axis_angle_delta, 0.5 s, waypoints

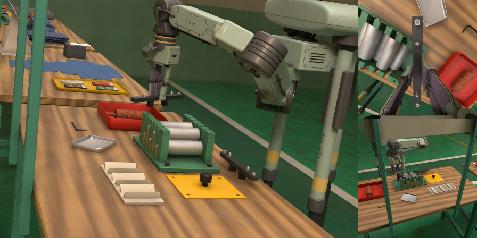R 585 -73 154, 0 0 -100, 46 -89 0, 20. Base. Camera 1220 1562 474, -39 -90 -22, -92 37 13

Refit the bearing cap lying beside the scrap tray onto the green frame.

position: 3.3 7.2 -0.2; rotation: -0.01 0.00 1.00 34.2; gripper: 0.0
base: 0.0 0.0 0.0
